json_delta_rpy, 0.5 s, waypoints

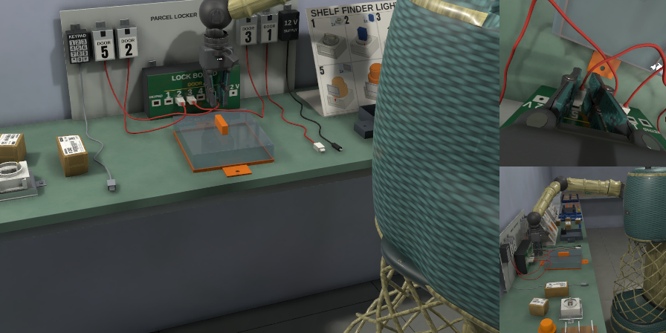R 840 -50 63, 0 1 -100, 32 95 1, 17. Camera -577 1006 780, 68 -56 -46, -63 -77 1

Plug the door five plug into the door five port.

{"arm": {"position": {"x": 16.0, "y": -5.8, "z": -1.1}, "rotation": {"roll": -0.2, "pitch": -0.3, "yaw": 0.1}, "grip": 0.00}}
